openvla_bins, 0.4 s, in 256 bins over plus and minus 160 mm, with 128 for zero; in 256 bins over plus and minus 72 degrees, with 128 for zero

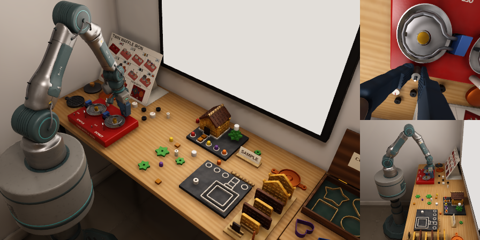R -285 -40 1739, 9 72 69, -68 -46 57, 16. Base. Camera 1139, 0 -77 -63

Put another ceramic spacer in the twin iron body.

129 131 131 128 128 128 87 128 128 128
